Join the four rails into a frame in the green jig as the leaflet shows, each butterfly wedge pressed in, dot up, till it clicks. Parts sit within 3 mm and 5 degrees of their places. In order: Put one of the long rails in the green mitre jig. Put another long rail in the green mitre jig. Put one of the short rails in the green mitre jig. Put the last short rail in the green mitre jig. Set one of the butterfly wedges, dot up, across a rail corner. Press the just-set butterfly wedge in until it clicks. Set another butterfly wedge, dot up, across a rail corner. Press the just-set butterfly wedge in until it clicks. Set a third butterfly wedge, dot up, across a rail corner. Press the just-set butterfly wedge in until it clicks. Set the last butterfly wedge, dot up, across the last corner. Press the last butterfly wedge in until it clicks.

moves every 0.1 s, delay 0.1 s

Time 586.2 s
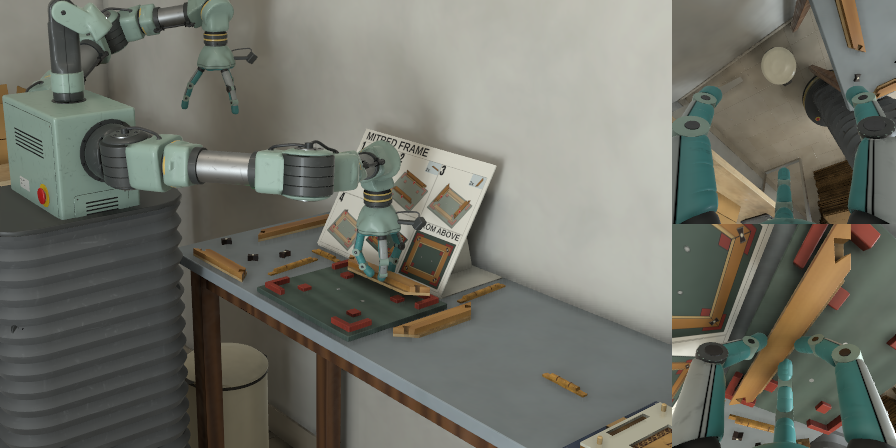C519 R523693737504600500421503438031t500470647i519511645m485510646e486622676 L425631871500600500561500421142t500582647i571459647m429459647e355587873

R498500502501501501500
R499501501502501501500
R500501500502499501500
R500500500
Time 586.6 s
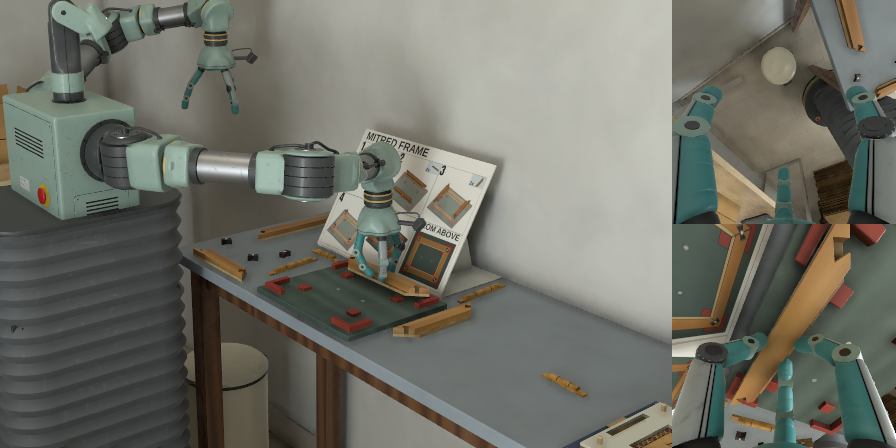C519 R523693737503600501421503439031t500470647i519511645m485510646e486622676 L425631871500600500561500421142t500582647i571459647m429459647e355587873

R500500500i496498499m504496498
R500500501500499500500
R499502500
R499503499500499500500
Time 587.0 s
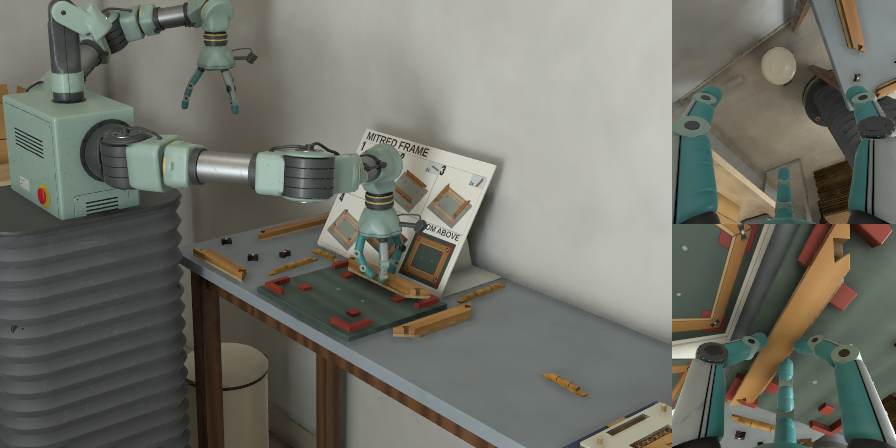C519 R524694737503600501421503438030t500470647i517512645m486511646e486623676 L425631871500600500561500421142t500582647i571459647m429459647e355587873

R498504499i499497499m503494498
R498504499
hold
hold
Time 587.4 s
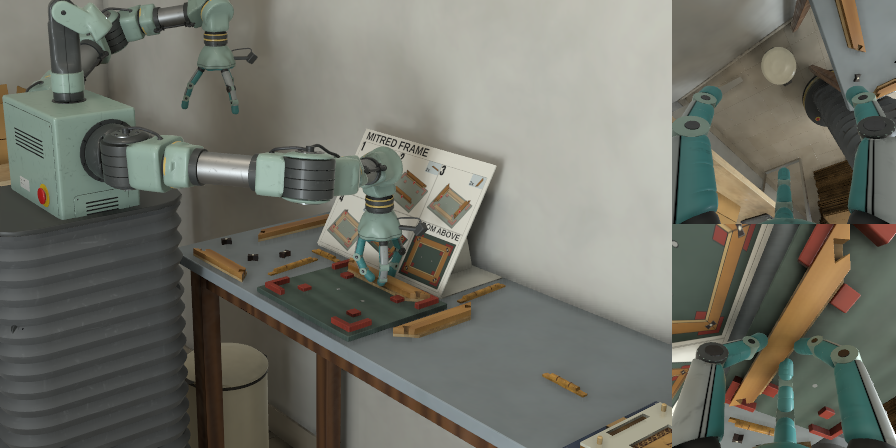C519 R523696737503600501422503438029t500470647i517512645m486511646e486624676 L425631871500600500561500421142t500582647i571459647m429459647e355587873

Ri500496499
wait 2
R499498499t500504499i500498500m501497499
R499497499t500501500i500501500m500501500
Rt500499500i501501500m499501500
R499495500t500497500i503501500m497501500
R497486501t500496500i504502500m496501500
R492477505t500493499i509504500m489505500
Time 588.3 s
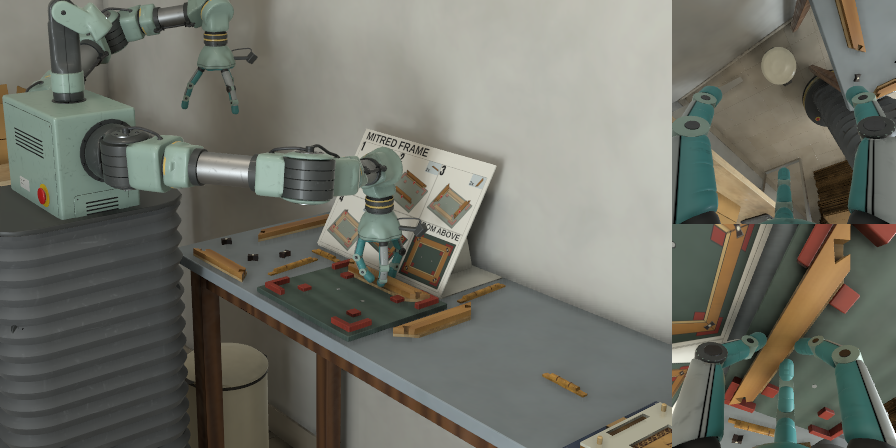C519 R523695737503600501422503438034t500468647i519513645m484512646e486623676 L425631871500600500561500421142t500582647i571459647m429459647e355587873

R474476517500497500500t500495499i510505501m487506500
R455481531500492501500t500499499i509504501m488505500
R438489545499482501500t500502500
R430494554499473501500i503501501
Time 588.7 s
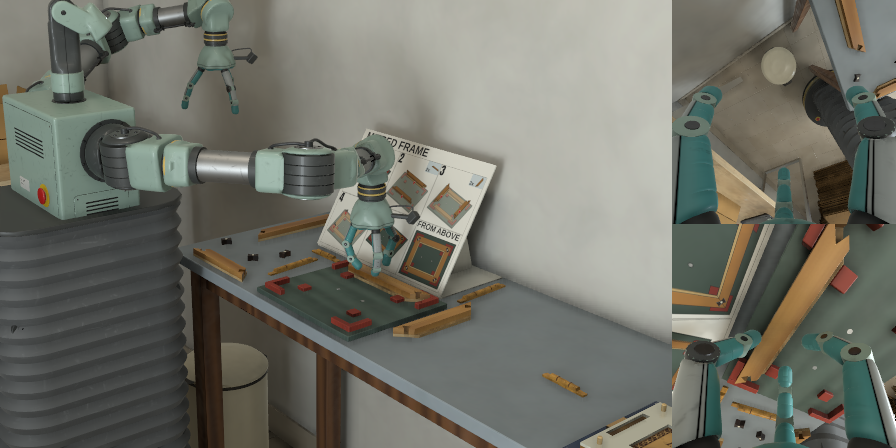C519 R517690741503600502423503436052t500462646i528517646m473517646e486621677 L425631871500600500561500421142t500582647i571459647m429459647e355587873

R429497561498464501500e512493549
R432498565499458502500e512493562
R438498571499453501500e509491575
R445498576500451501500m500499501
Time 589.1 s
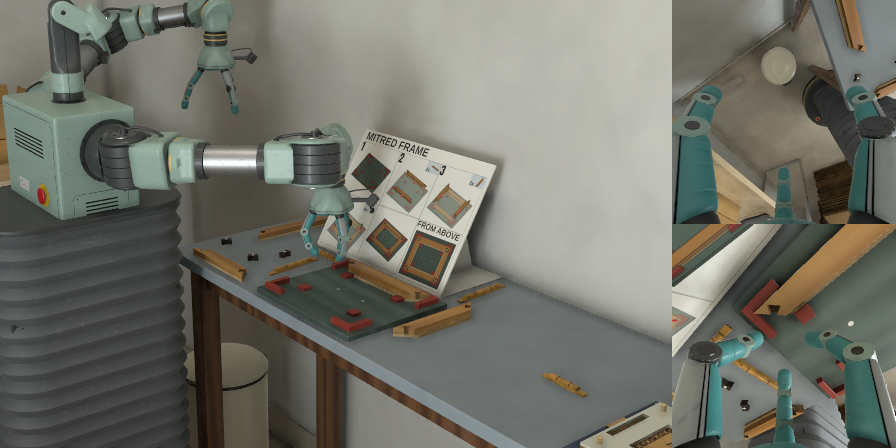C519 R495688760501600500451501413055t500465647i531518647m470518646e490619690 L425631871500600500561500421142t500582647i571459647m429459647e355587873

R455499582500450500500
R466498586500450500500
R476498590500452500500
R484499592500454500500
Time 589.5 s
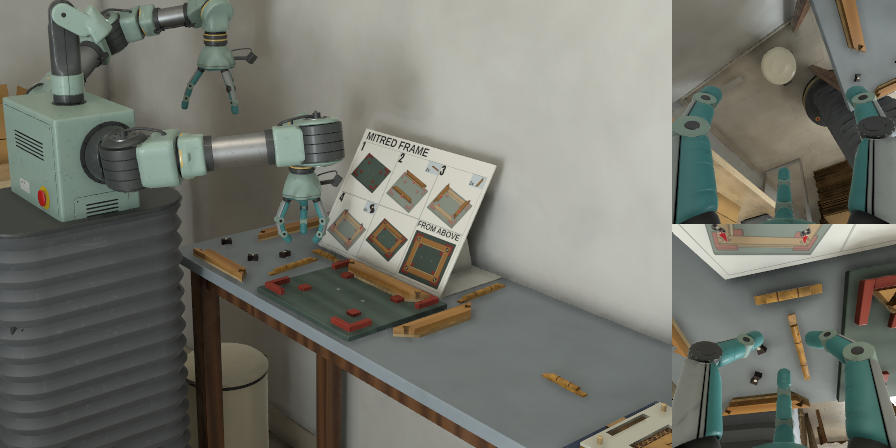C519 R479688790500600500511500401055t500465647i531518647m469518647e489616725 L425631871500600500561500421142t500582647i571459647m429459647e355588873

R492499593501458500500
R498501591501463500500
R502506580501475500500
R503511565501486500500
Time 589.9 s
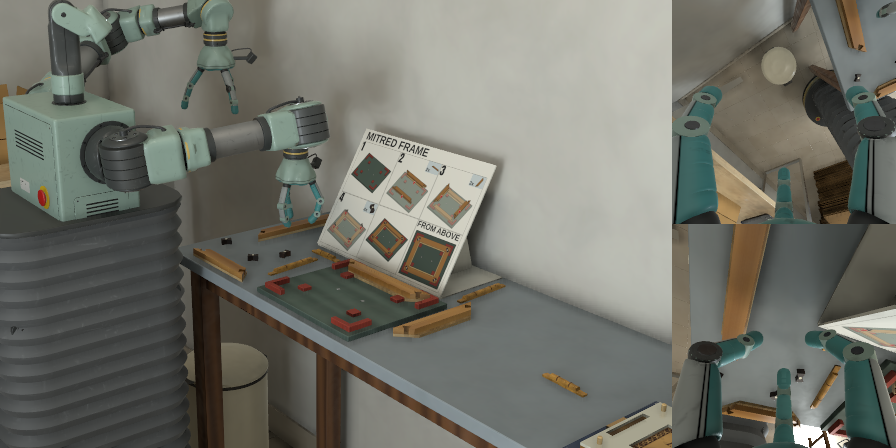C519 R477689820500600499555500416054t500465647i531518647m470517647e477616754 L425631871500600500561500421142t500582647i571459647m429459647e355588873

R503515541
R502516520501498499500
R502512505
hold
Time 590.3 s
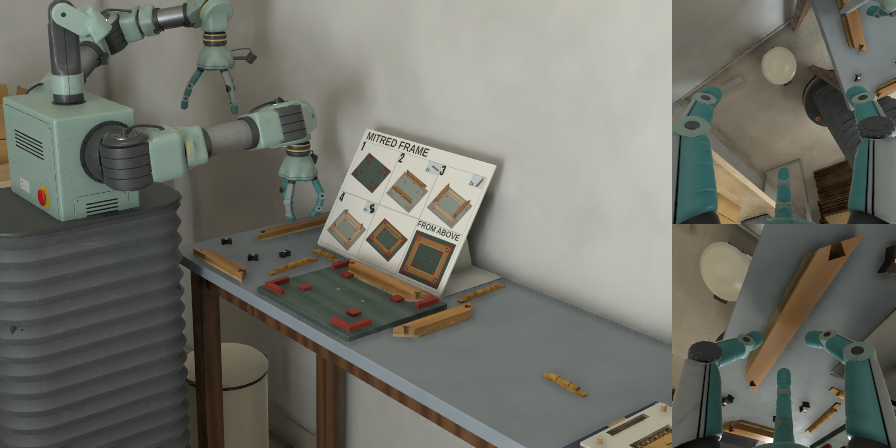C519 R477693834500600499561500421054t500465647i531518647m470517647e470621765 L424632872500600500561500421142t500582647i571459647m429459647e355588873

hold
hold
hold
hold
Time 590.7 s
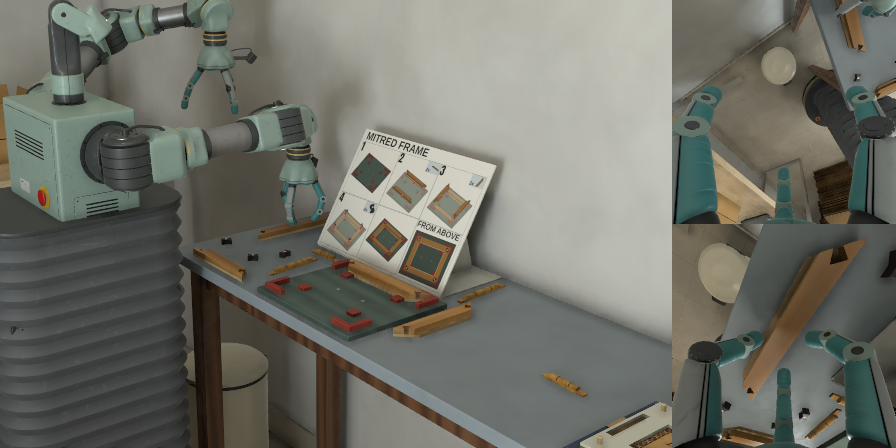C519 R477695835500600500562500421054t500465647i531518647m470517647e470622765 L424631871500600500561500421142t500582647i571459647m429459647e355588873

R500499498
R501499496
hold
hold
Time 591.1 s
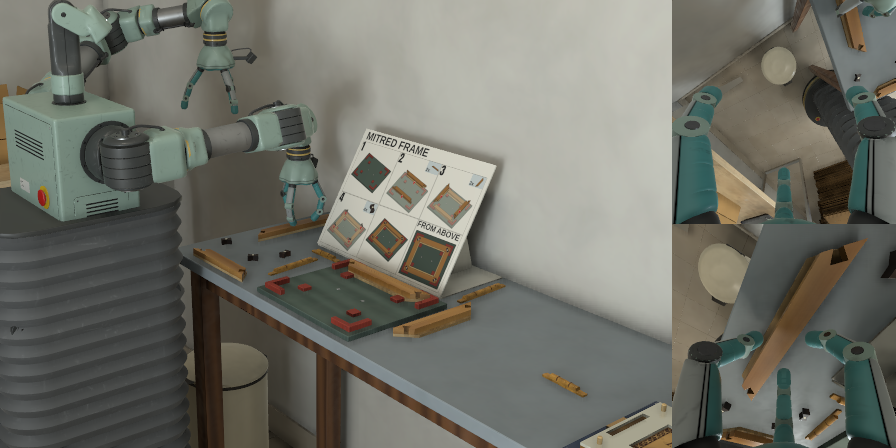C519 R478695834500600500561500421054t500465647i531518647m470517647e470622765 L424631871500600500561500421142t500582647i571459647m429459647e355588873

hold
hold
R500503499
R500507499
R500511499
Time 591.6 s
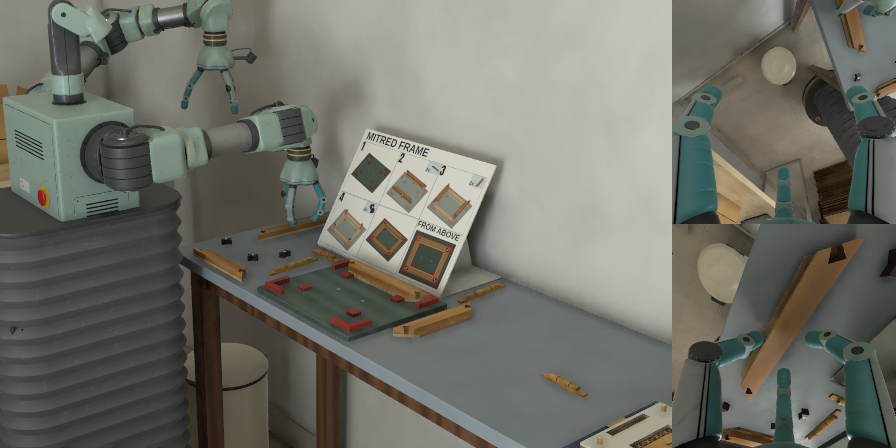C519 R478695834500600500561500421054t500465647i531518647m470517647e470622765 L424631871500600500561500421142t500582647i571459647m429459647e355588873

R500510499
R499507499
hold
hold
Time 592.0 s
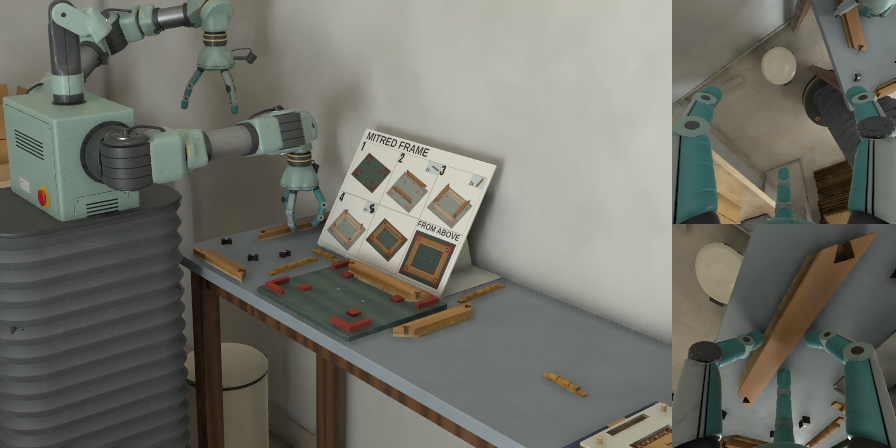C519 R478699834500600500561500421054t500465647i531518647m470517647e470624765 L425632871500600500561500421142t500582647i571459647m429459647e355588873

R499499498t500504500i496498500m504498500
Rt500505500i496497500m505497500
Rt500505500i496497500m505497500
Rt500505500i496497500m505497500
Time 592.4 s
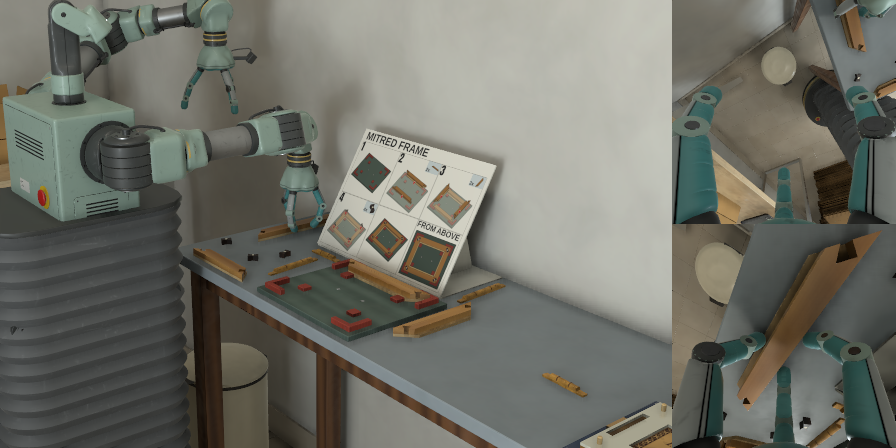C519 R478699834500600500561500421045t500469647i527516647m474515647e470625765 L424631871500600500561500421142t500582647i571459647m429459647e355588873

Rt500505500i496497500m505497500
Rt500505500i496498500m505497500
Rt500499500i495497500m501499500
Ri495497500
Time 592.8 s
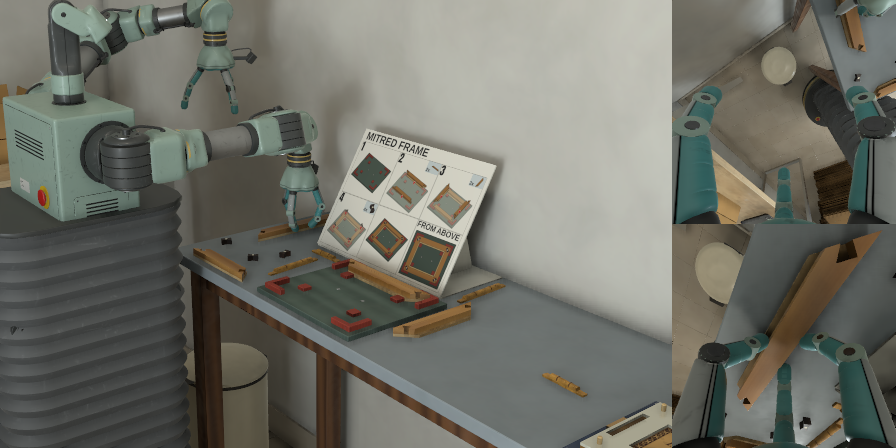C519 R478699834500600500561500421039t500472647i523514647m477514648e470625765 L424631871500600500561500421142t500582647i571459647m429459647e355588873

Ri495497499m499500499
Ri495496499
Rt500501499i499499499m502499499
Rt500505498i496497498m506496498
Rt500508498i494495497m509495497
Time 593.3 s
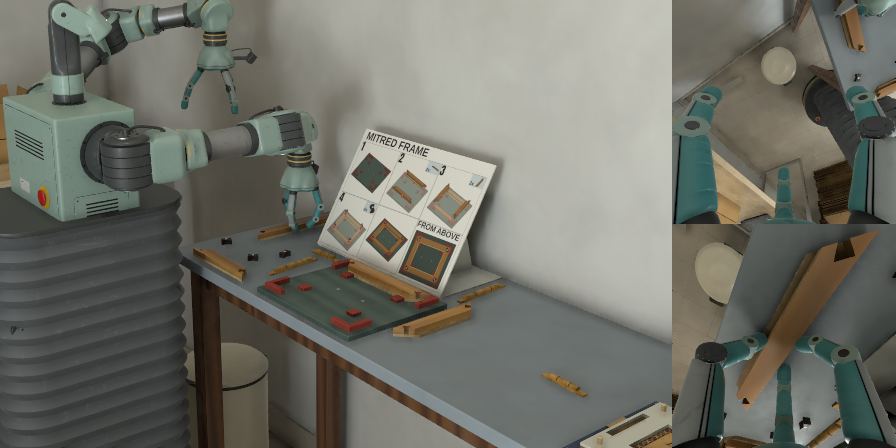C519 R478699834500600500561500421037t500469647i519512647m478513646e470625765 L424632871500600500561500421142t500582647i571459647m429459647e355588873

hold
Ri496495498m504496498
Rt500506498m501496499
Ri498495499m500496500
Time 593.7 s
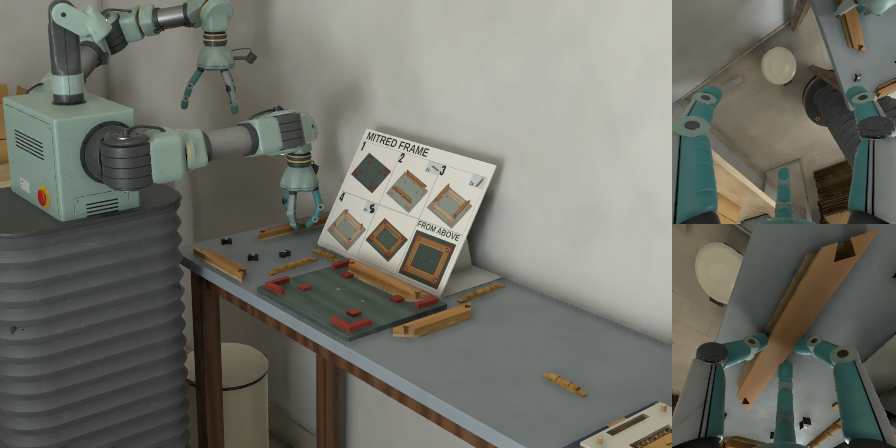C519 R478699834500600500561500421031t500471647i517512646m483512645e470625765 L424631871500600500561500421142t500582647i571459647m429459647e355588873

hold
hold
R499486498
R497473495i499494498m500495499
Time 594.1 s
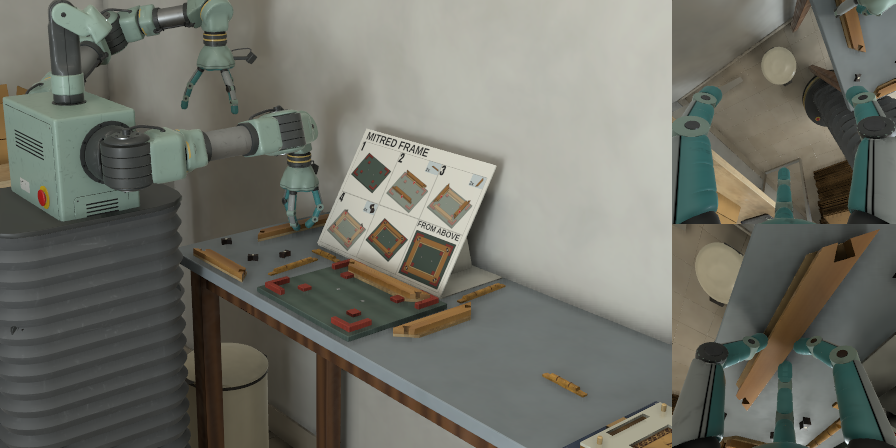C519 R478699834500600500561500421031t500471647i517511646m483512646e470625765 L424631871500600500561500421142t500582647i571459647m429459647e355588873

R489465482501501500500
R479465466501503501500
R468473448500508501500
R461482437500515501500i500495499m499496499
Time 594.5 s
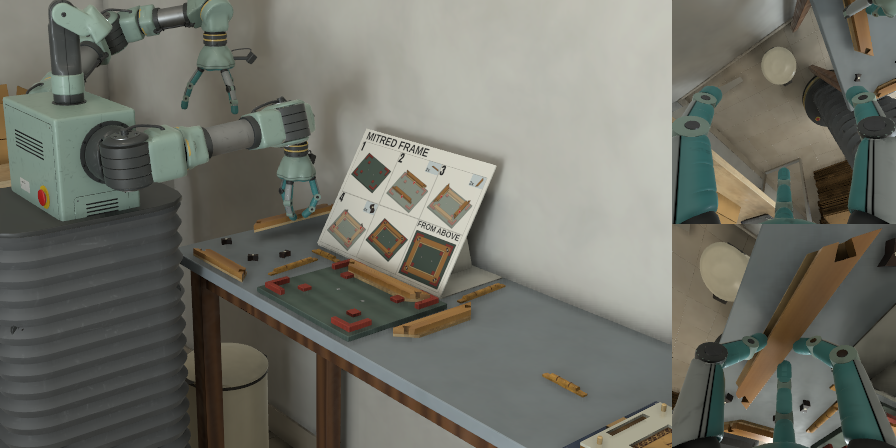C519 R474689829500600501560500420031t500470647i517511645m482511645e476616756 L424632871500600500561500421142t500582647i571459647m429459647e355588873

R457490428500522500500
R456496422500528501500
R458498417500532501500
R463499412499536501500
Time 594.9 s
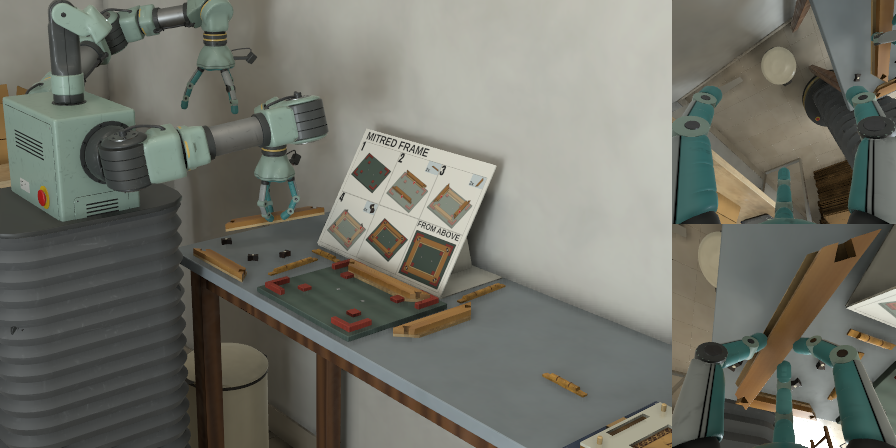C519 R462686809501600501543501410031t500470647i517511645m482511645e483613743 L424631871500600500561500421142t500582647i571459647m429459647e355588873

R471499409499538501500e519513436
R481500407499540501500
R493500406500541501500
R506500406499541501500
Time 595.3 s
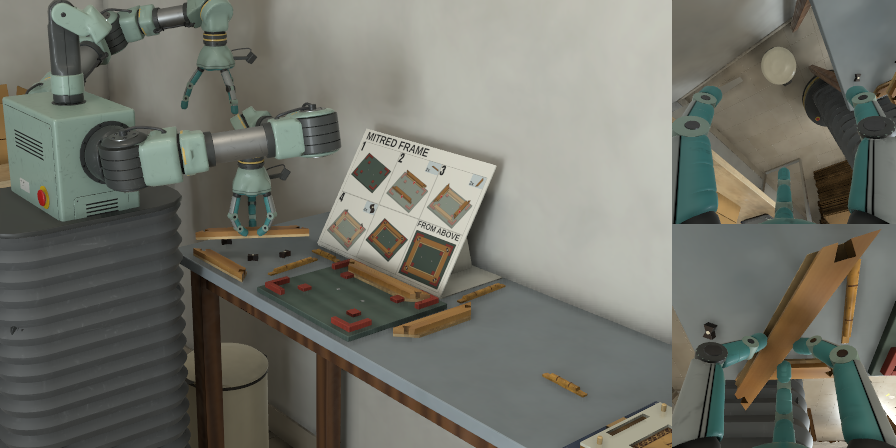C519 R452686777500600501498501400031t500470647i517511645m482510645e490617715 L424631871500600500561500421142t500582647i571459647m429459647e355588873

R519500408499541501500
R531499412499540501500
R541499416499538500500
R548499420499536500500
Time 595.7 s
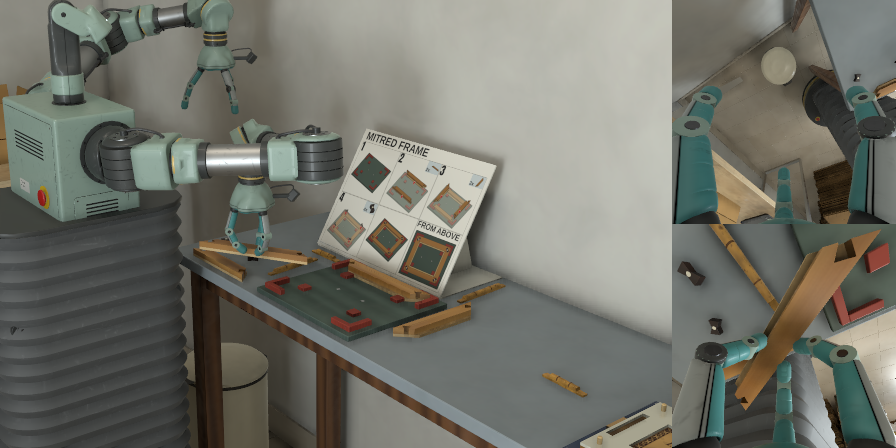C519 R457686751500600501459501409031t500470647i517511645m482510645e489620689 L425631871500600500561500421142t500582647i571459647m429459647e355588873

R553500424499532500500
R557501427499528500500
R556503434499521500500
R551506443
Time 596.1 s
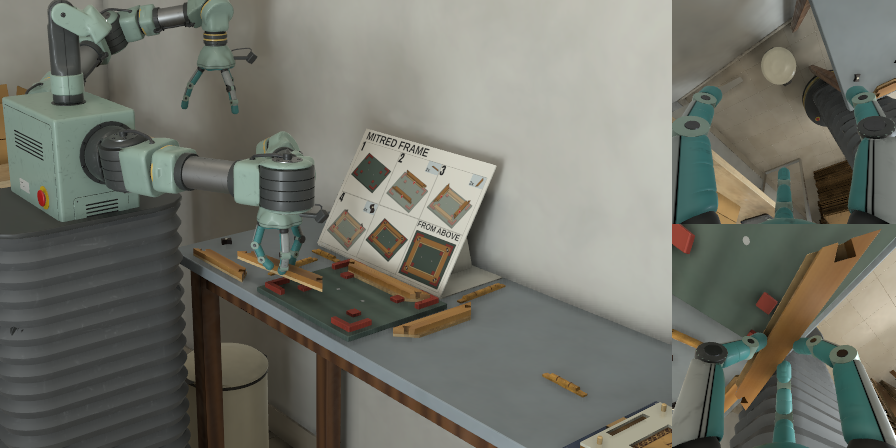C519 R476687723499600501426500433031t500470647i517511645m482510645e472623650 L425631871500600500561500421142t500582647i571459647m429459647e356588873

R538509458499506499500
R523512475
R510511488
R503507496
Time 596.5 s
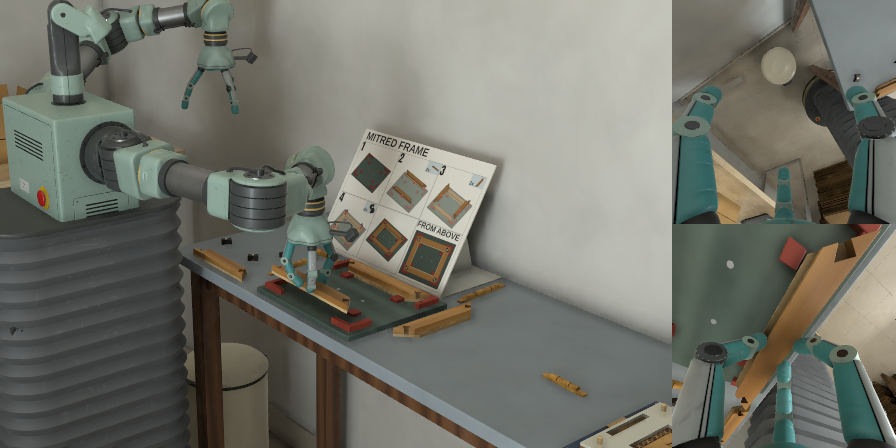C519 R487690710499600501421500439031t500470647i517511645m482510645e466625643 L425631871500600500561500421142t500582647i571459647m429459647e356588873

hold
hold
hold
hold
hold
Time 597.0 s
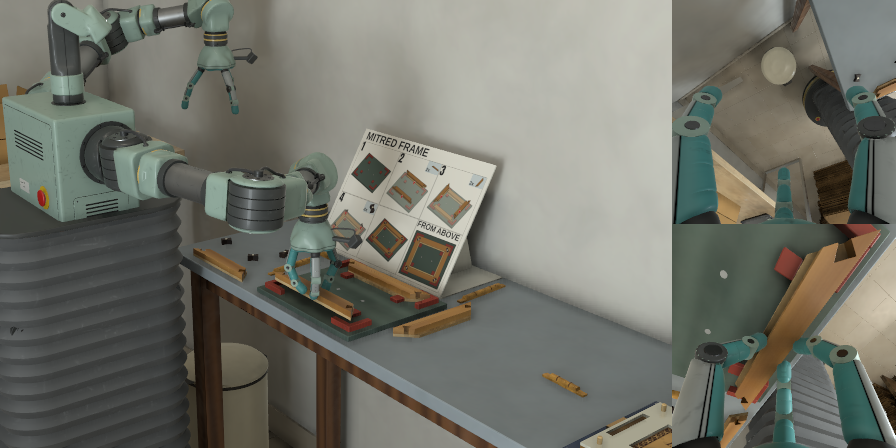C519 R489692709500600500421500439031t500470647i517511645m482510645e465625643 L425631871500600500561500421142t500582647i571459647m429459647e356588873

R498498502
R498498503
hold
hold
hold
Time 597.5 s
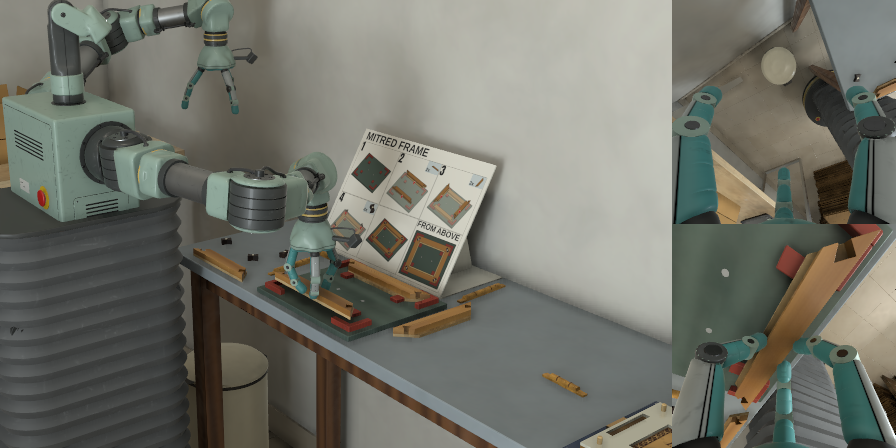C519 R488692710500600500421500439031t500470647i517511645m482510645e466625643 L425631871500600500561500421142t500582647i571459647m429459647e356588873

R498500500502499500500
R498502499504498501500
R498503498504499501500
R499502497
R499500497501501500500
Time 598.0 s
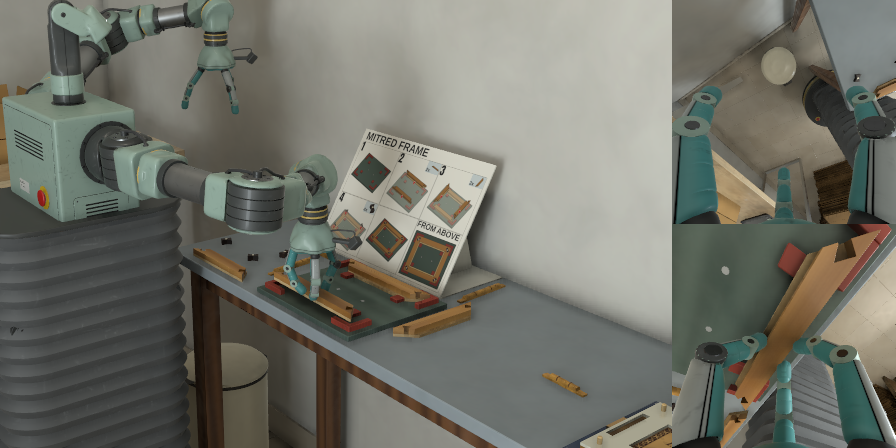C519 R488693710499600503421501438031t500470647i517511645m482510645e465626642 L425631871500600500561500421142t500582647i571459647m429459647e356588873

R499499497
R499500498499501499500
R498501500498501498500
R498501500498500498500
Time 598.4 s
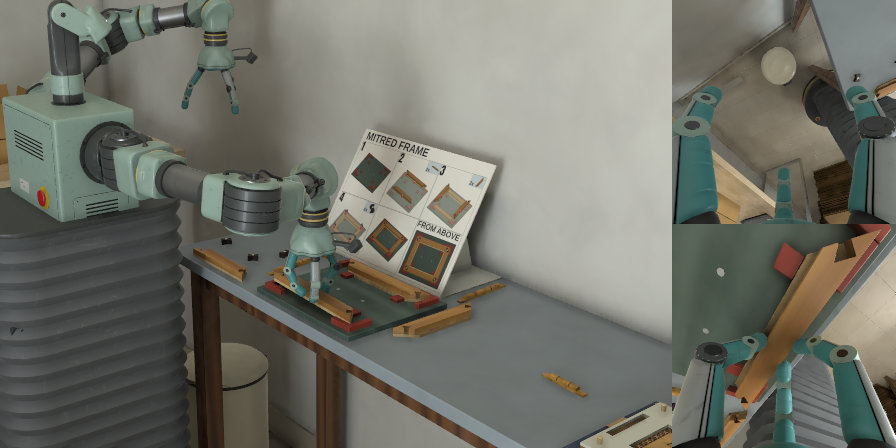C519 R488693709499600504421502439031t500470647i517511645m482510645e464626641 L425631871500600500561500421142t500582647i571459647m429459647e356588873

hold
R498500499500498499500
R497500499
R498502500500499500500
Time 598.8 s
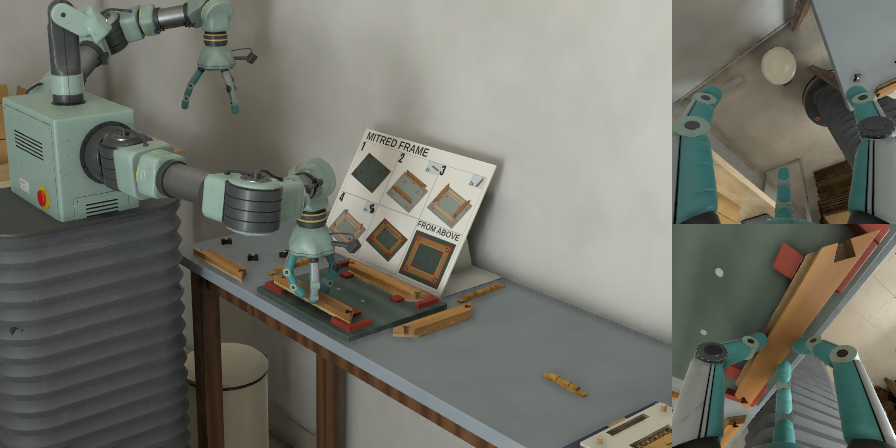C519 R488694709501600502421502438031t500470647i517511645m482510645e464626641 L425631871500600500561500421142t500582647i571459647m429459647e356588873

R498503501
R499505501
R499504501
R499502501
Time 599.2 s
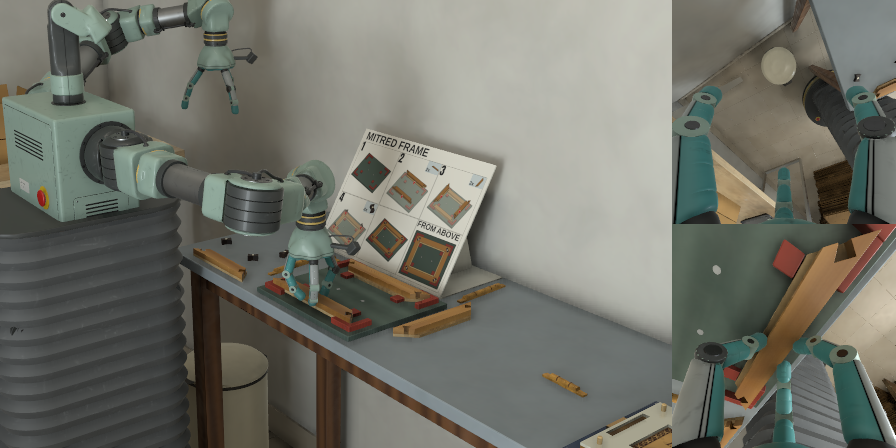C519 R488696709500600502422502438031t500470647i517511645m482510645e465626642 L425631871500600500561500421142t500582647i571459647m429459647e356588873

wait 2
Rt500506498i500496500m499497500
R499498500t500502499i500499500m500499500
Rt500499500i501500500m499500500
R499496500t500498500i502501500m498501500
R498487502t500497500i503502500m496502500
R496477507t500496500i504502500m496502500
